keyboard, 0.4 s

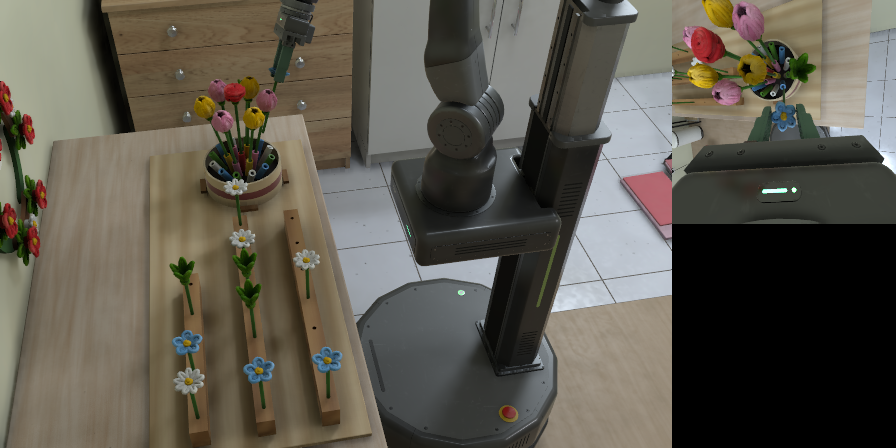R -120 823 1301, -30 87 -40, -22 35 91, 34. Base. Camera 1030, 0 69 72, 100 0 0

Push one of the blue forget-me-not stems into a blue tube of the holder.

> a4 f10 s7 x3
